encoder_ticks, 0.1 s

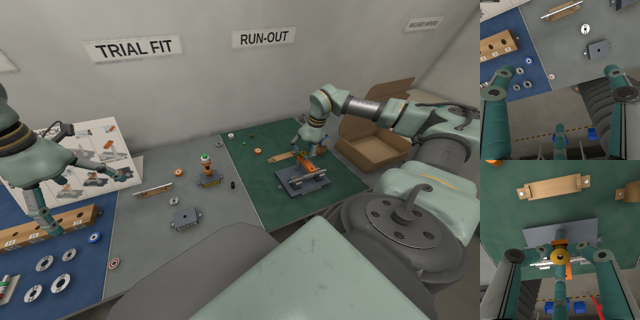R joints 77 90 -83 104 -123 101 -55, 348 -543 133, 0 0 -100, -78 -62 0, 27, tips 0 -21 146, 19 10 146, -19 12 146. L joints 107 36 -90 108 -113 117 -57, 455 151 292, 0 0 -100, 0 -100 0, 142, tips 0 82 147, 71 -41 147, -71 -41 147. Torso joints 361. Base. Camera 91 -47 615, 57 -38 -73, -55 -83 0
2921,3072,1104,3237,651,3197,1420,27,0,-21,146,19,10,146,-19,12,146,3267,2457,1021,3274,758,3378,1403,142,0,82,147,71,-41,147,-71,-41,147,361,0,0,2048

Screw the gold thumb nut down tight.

2907,3073,1120,3240,650,3197,1803,12,0,-11,142,6,4,139,-6,2,139,3266,2458,1021,3274,758,3378,1403,142,0,82,147,71,-41,147,-71,-41,147,361,0,0,2048
